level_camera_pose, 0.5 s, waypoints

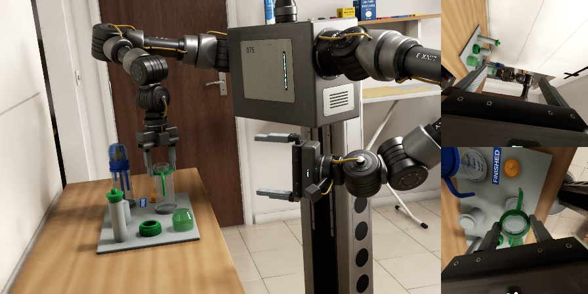R -205 380 1380, 0 100 0, 85 0 53, 61. L 63 291 1019, -91 -5 42, 3 -100 -4, 110. Camera 517, -2 23 97, 100 9 0
R449595595500600500585500553061 L516573505409495542503400496110

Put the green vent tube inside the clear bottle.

R449592595500600500585500553075 L514574507409494542507400500110
